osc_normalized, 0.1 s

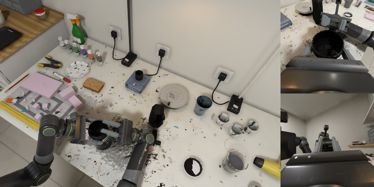R 616 -16 185, -37 74 57, 90 44 0, 30. L 601 15 119, 50 -65 -57, -79 -62 0, 89. Camera 398 -298 893, 50 28 -82, 50 -87 1

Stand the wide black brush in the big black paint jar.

[0.023, -0.046, 0.051, -0.008, -0.010, -0.014, 0.45, 0.000, 0.000, 0.000, 0.000, 0.000, 0.000, -0.99]
